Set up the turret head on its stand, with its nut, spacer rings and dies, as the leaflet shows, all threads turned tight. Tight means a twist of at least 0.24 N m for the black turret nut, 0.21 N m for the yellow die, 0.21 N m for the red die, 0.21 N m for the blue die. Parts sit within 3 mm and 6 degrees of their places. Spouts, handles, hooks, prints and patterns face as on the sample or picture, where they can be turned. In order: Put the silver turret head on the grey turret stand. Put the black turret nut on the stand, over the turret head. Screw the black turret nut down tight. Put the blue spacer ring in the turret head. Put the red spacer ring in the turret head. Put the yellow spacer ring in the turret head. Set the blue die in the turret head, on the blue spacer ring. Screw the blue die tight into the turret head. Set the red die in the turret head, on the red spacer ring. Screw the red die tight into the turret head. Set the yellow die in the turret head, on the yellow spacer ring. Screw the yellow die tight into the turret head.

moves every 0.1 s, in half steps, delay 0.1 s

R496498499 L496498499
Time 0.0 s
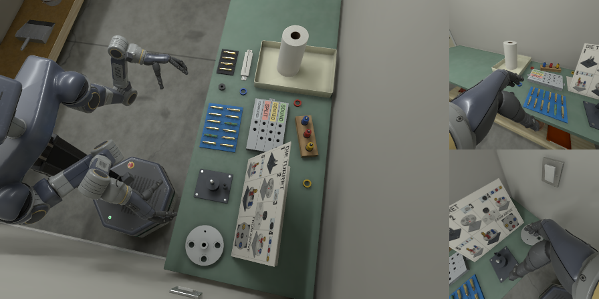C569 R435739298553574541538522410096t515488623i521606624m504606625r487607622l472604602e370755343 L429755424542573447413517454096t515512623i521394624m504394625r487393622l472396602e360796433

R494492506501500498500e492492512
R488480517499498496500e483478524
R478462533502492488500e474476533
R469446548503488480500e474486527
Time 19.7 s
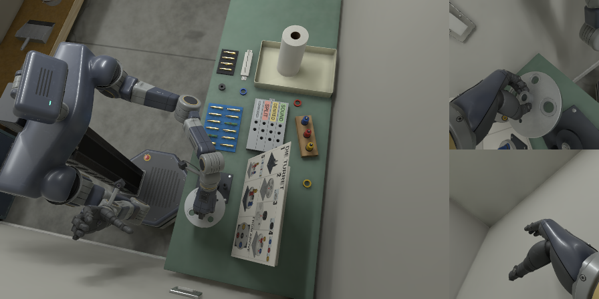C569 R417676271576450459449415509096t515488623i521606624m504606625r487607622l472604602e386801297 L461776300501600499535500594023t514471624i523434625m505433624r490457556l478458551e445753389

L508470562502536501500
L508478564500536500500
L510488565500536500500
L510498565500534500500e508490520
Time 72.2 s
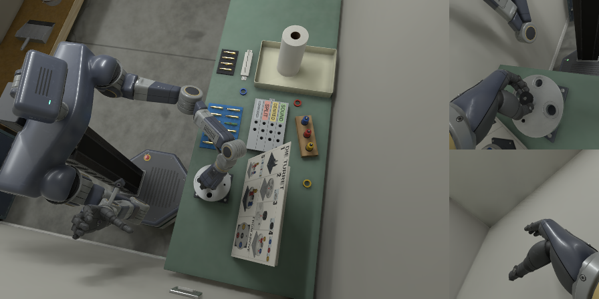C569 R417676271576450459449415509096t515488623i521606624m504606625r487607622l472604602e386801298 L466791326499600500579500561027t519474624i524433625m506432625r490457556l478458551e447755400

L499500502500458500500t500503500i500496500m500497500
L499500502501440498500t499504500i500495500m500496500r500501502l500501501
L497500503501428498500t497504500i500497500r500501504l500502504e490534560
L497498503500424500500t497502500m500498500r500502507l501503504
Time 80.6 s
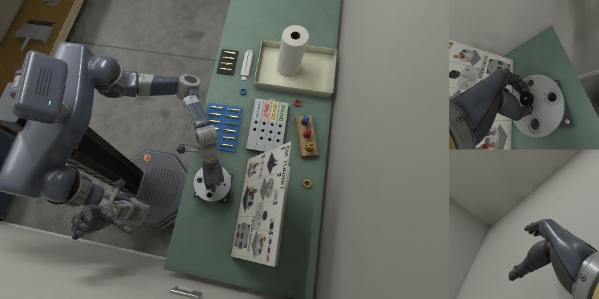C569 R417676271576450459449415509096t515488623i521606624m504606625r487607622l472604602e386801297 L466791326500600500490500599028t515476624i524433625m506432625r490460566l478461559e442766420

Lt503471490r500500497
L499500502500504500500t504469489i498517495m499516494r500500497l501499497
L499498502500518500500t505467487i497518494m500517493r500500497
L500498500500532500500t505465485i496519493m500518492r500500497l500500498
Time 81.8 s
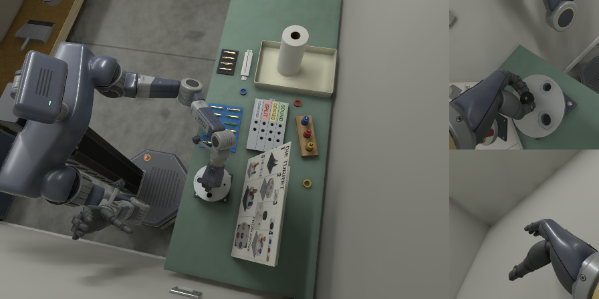C569 R417676271576450459449415509096t515488623i521606624m504606625r487607622l472604602e386801297 L466791326500600500543500590025t522473624i523433625m506434625r490459556l478459551e445761412

L499500502500504500500t489476492i499513496m500511496r500498500
L500500500500520500500t492468487i498517494m500516493
L502500501500538500500t492465485i498518494m500517493
L502500501500546500500t491466485m500517492
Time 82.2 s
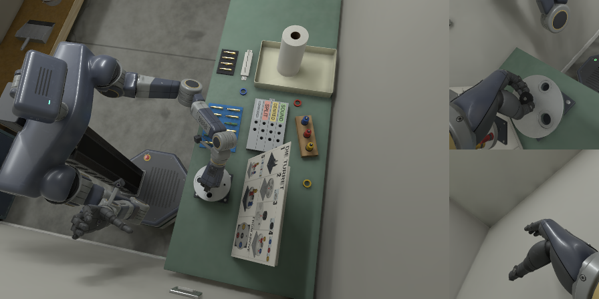C569 R417676271576450459449415509096t515488623i521606624m504606625r487607622l472604602e386801298 L466791326499600500552500586023t522473624i524435625m505434625r490457556l478458551e446761411

L500500500501544498500t489467485
L500498500501530498500t486468486i497517494r500500499
Lt484470487m502517493
L505498498t484472488i498512496m501517493
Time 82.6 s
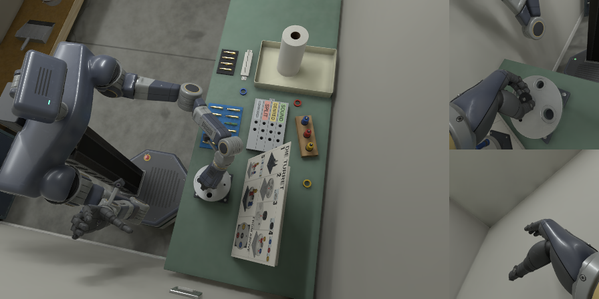C569 R417676271576450459448415509096t515488623i521606624m504606625r487607622l472604602e386801298 L465791327499600501571500570020t523470623i524438625m504433625r490457556l478458551e447757404

Lt483474489i498510497m501516494
Lt490481493i499507498m500512496
L506498496498496499500t495494498i499502499m500504498
L506498496500492500500t500501500i500499500m500500499
L506498496501490498500t500502500i500498500m500498500
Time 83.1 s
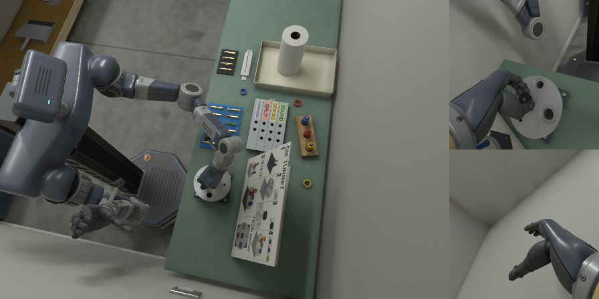C569 R417676271576450459449415509096t515488623i521606624m504606625r487607622l472604602e386801298 L465791327499600500571501571021t523471623i524437625m506432625r490457556l478458551e447757404

L503498497499486497500t499503500i500498500m500498500e502500513
L501498498498484499500t498504500i499497500m500497500
L500498500500482500500t493509501i499492500m500492500r500502504l500501504
L500496500500486500500t491510501i499490500m500495500l500501503
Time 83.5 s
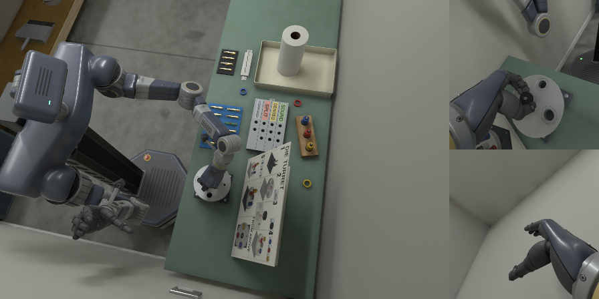C569 R417676271576450459449415509096t515488623i521606624m504606625r487607622l472604602e386801297 L466791326499600500564501577029t524475623i525433625m506429625r490457556l478458551e447758407

L497494501500492500500t492506500i499493500r500502507l501502505
L497490501501490498500t496501500i500498500r500500504l500500503
L497484501500484500500t499499500r500500504l500499503
L497478501500480500500i500501500l500500502
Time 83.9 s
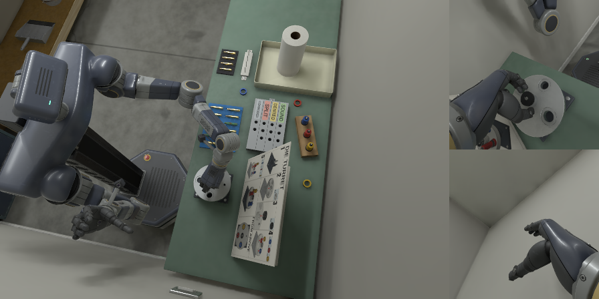C569 R417676271576450459449415509096t515488623i521606624m504606625r487607622l472604602e386801297 L466790326500600500556500583044t515483624i524424625m506424625r490459562l478460556e446758409

L497478503500478500500r500500502
L497482501500480500500r500500502
L497488501500486500500l500500501
L497492501r500501501
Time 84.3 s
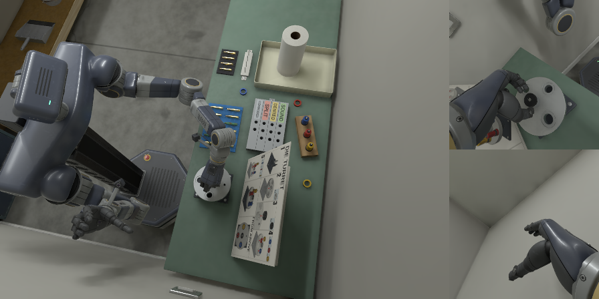C569 R417676271576450459449415509096t515488623i521606624m504606625r487607622l472604602e386801297 L466785326500600500543500590043t515482624i524424625m506424625r490459565l478460558e446759412

hold
Ll501501501
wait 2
Lt500503501i500495501m500505498
Lt500512502i497486502m499520487
